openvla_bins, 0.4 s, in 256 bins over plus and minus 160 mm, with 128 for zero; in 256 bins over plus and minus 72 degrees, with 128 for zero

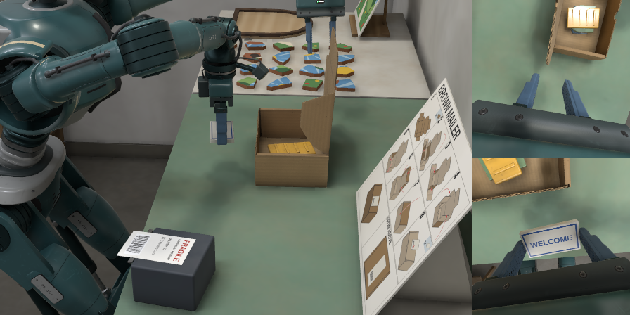R -31 -61 1596, 1 88 47, 4 47 -88, 89. L 199 -256 1791, 3 99 14, -100 2 9, 40. Base. Camera 814, -1 -88 -47

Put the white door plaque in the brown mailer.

212 109 166 128 128 128 181 128 128 128 128 128 128 93 128 128 128
